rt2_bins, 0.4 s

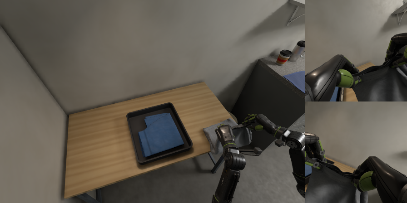R 496 -93 245, 52 41 -75, 82 1 57, 0, tips 14 36 124, 21 51 126, 2 50 126, -12 47 122, -27 88 110. L 493 31 246, 51 -43 -74, -82 2 -57, 0, tips 15 -37 126, 21 -52 126, 3 -52 127, -13 -47 122, -28 -49 109. Base. Camera 148 519 1029, 64 -16 -75, -28 -96 -4

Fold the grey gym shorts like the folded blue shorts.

0 127 128 129 128 128 128 255 128 128 128 128 128 128 128 128 128 128 128 128 128 128 128 128 128 128 127 129 128 255 128 128 128 128 128 128 128 128 128 128 128 128 128 128 128 128 128 128
